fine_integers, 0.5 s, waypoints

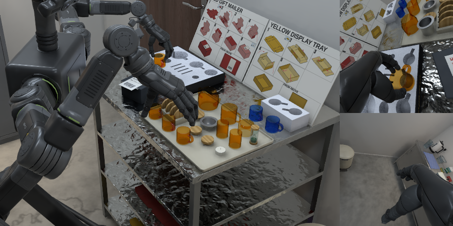R 427 -356 416, 0 0 -100, 100 0 0, 96, tips 15 -12 123, 21 106 124, 4 106 125, -13 107 122, -28 104 102. L 273 560 133, 0 0 -100, -97 26 0, 45, tips 15 -16 124, 24 -76 125, 7 -76 125, -10 -43 56, -22 -42 51. Base. Camera 550 -1325 1036, -10 84 -53, 99 12 0
42713,-35631,41625,22198,22166,-15,9600,1493,-1202,12307,2112,10564,12424,394,10632,12533,-1255,10668,12163,-2815,10435,10223,27257,55971,13326,19122,-24893,62,4503,1534,-1635,12418,2418,-7644,12529,654,-7633,12531,-1013,-4336,5559,-2221,-4226,5080,0,0,0

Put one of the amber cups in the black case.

42696,-35557,41572,22208,22165,-29,9600,1492,-1200,12307,2112,10562,12425,393,10631,12533,-1256,10666,12164,-2816,10434,10224,23808,63299,10102,18678,-25289,-3,3007,1621,-2837,12247,2352,-7010,12454,640,-7002,12334,-1025,-4360,5546,-2184,-4226,5071,5,5,-5
